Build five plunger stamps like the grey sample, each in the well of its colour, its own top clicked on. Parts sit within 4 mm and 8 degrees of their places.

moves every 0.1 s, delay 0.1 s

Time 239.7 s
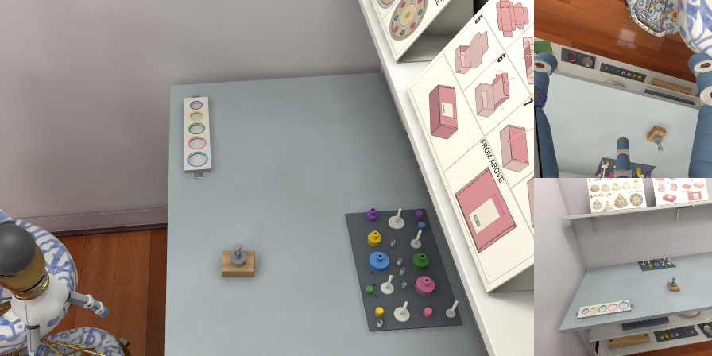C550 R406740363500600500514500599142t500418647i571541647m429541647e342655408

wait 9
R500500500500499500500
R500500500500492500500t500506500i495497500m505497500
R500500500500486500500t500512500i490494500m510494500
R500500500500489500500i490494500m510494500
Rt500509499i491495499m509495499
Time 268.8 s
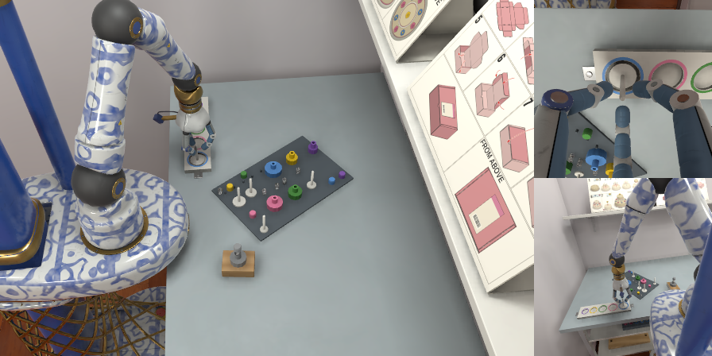C550 R450790525500600500540500591026t500479646i519510647m482510647e427662483

R525479470
R531485462
R534492458
R535497457
R535501458
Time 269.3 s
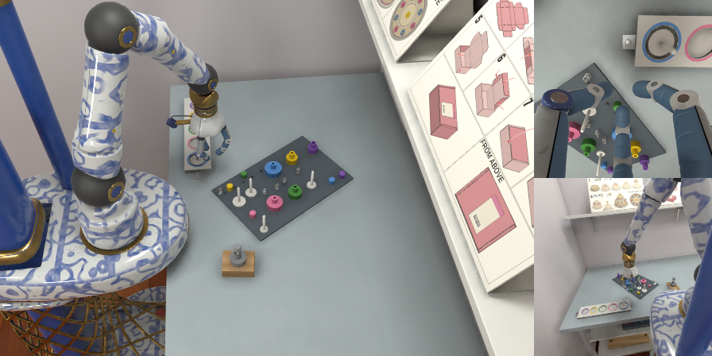C550 R464781509500600500540500591026t500479646i519510647m482510647e429656470

R533504460
R527507466
R521510474
R513511485
R506510493
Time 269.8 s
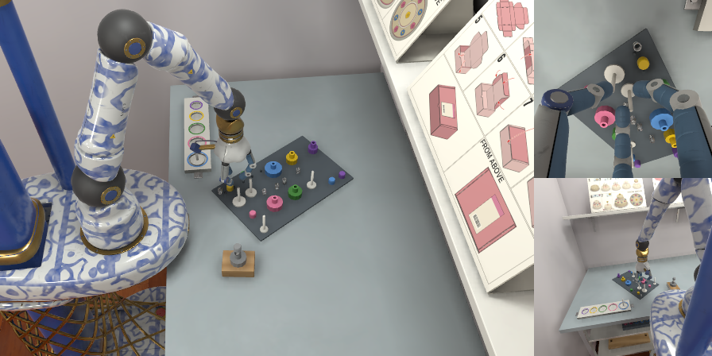C550 R479784490500600500540500591026t500479646i519510647m482510647e436657465

R502506498
R500502499
hold
hold
R500507499t500503500i497499500m503499500
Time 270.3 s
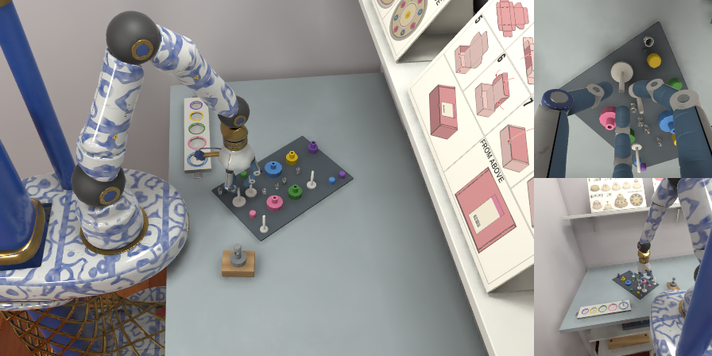C550 R481786488500600500540500591026t500479646i519510647m482510647e439658466

R500515499t500505500i495498500m505498500
R500515499
R500511499t500505500i495497500m505497500
R499505500t500505500i495497500m505497500
Rt500505500i495497500m505497500
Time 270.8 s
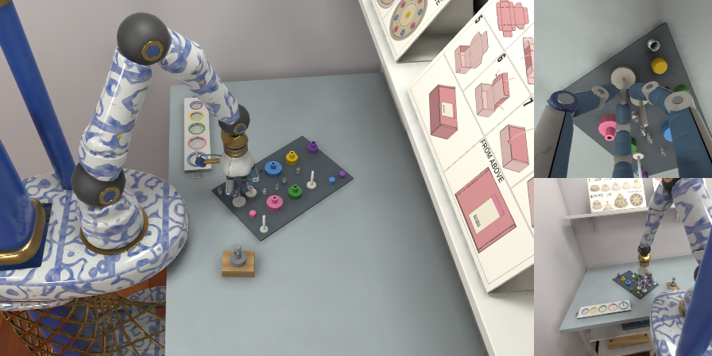C550 R481792488500600500540500591015t500485647i513508647m487508647e443661469

R500500500t500505500i496497500m504497500
Rt500502499i496497498m504498498
Rt500506497i492495495m508495495
hold
Ri494497497m506496497
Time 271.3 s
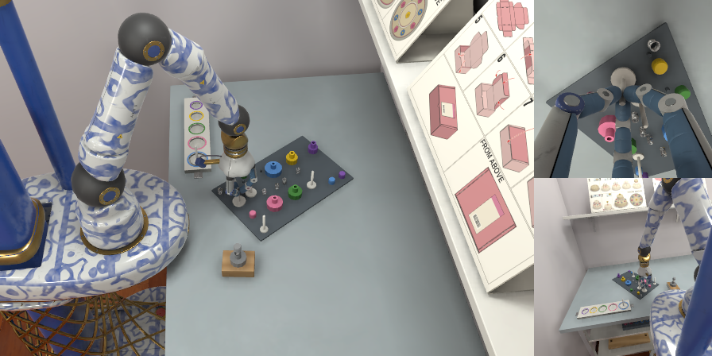C550 R481793488500600500540500591003t500490646i508504646m492505646e443661469

hold
R500499500t500505498i494497497m506496497
R499494501
R498488504
R493481512m507496496
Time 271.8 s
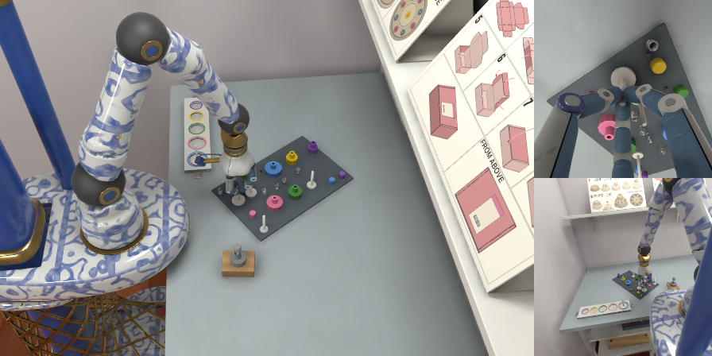C550 R481791488500600500540500591003t500490646i508504646m492505646e442660468

R487476522i493496496
R481476532t500505497
R477479540
R474483544
R473487545
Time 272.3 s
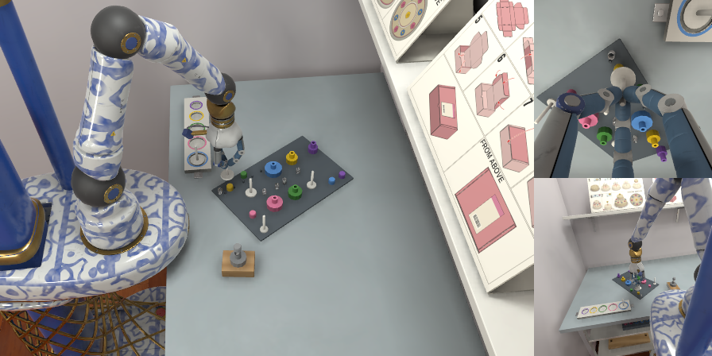C550 R472780504501600500540500591003t500490645i508504646m492505646e432656468

R473490545e488502515
R473492546
R472496547
R473501545
R476510541
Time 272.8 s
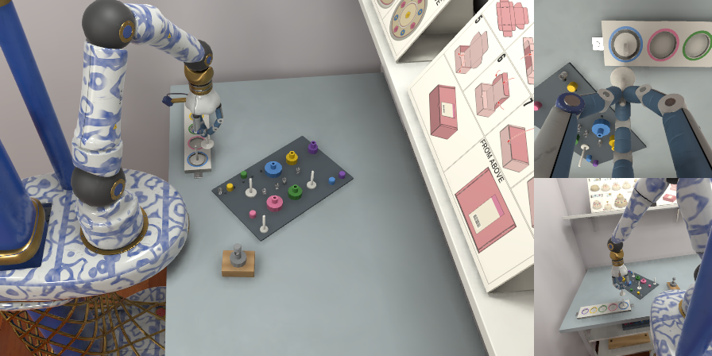C550 R457775528500600499540501591003t500490645i508504646m492505646e426658476

R479518536
R485524525
R491525514
R496520506
R499513502
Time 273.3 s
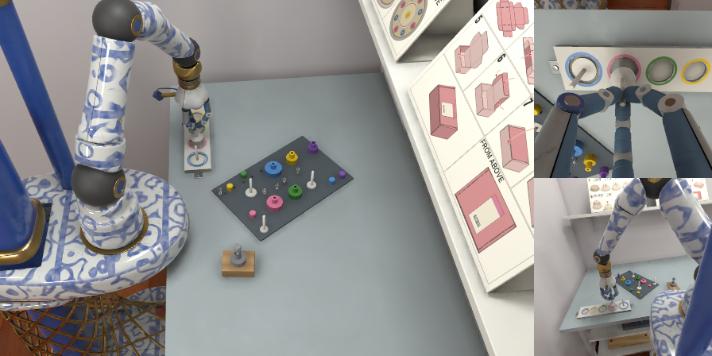C550 R448786542500600499540501591003t500490645i508504646m492505646e426665489

R500506500
hold
hold
hold
R500501499
R500503499
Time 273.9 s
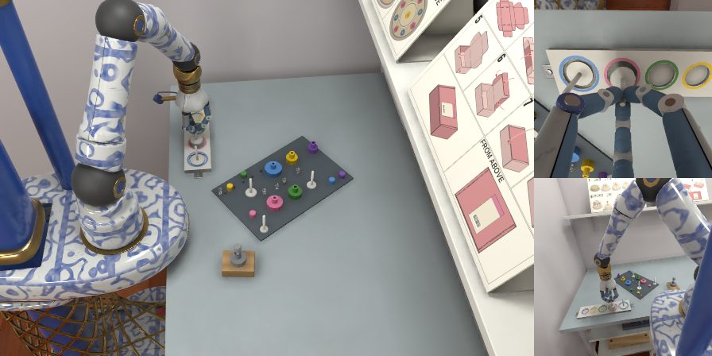C550 R448788542500600500540500591003t500490645i508504646m492505646e427666492

R500505499
R500506499
R500506500
R500505500i494496497m507495496
R500505500
